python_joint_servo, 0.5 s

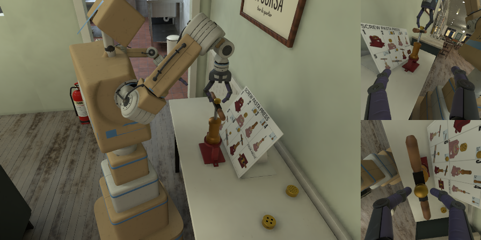R joints 141 10 -134 94 -54 47 -158, 413 -183 337, 0 0 -100, 83 -55 0, 39, tips 0 -28 146, 0 28 147. L joints 47 57 -51 91 -51 49 146, 386 180 256, -2 -98 -18, -94 -4 33, 126, tips 0 75 146, 0 -74 147. Torso joints 498. Base. Camera -142 -889 886, 37 71 -60, 89 -46 0
right.servo_j([2.466, 0.180, -2.342, 1.637, -0.950, 0.816, -2.750])
right.gripper.move(0.039)
right.move_thumb(0.000, -0.028, 0.146)
right.move_index(0.000, 0.028, 0.147)
left.servo_j([0.823, 0.990, -0.886, 1.584, -0.889, 0.855, 2.550])
left.gripper.move(0.126)
left.move_thumb(0.000, 0.075, 0.146)
left.move_index(0.000, -0.074, 0.147)
torso.move(0.498)
base.move(0.000, 0.000, 0.000)

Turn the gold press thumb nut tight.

right.servo_j([2.467, 0.182, -2.341, 1.644, -0.949, 0.809, -2.750])
right.gripper.move(0.029)
right.move_thumb(0.000, -0.023, 0.146)
right.move_index(0.000, 0.023, 0.147)
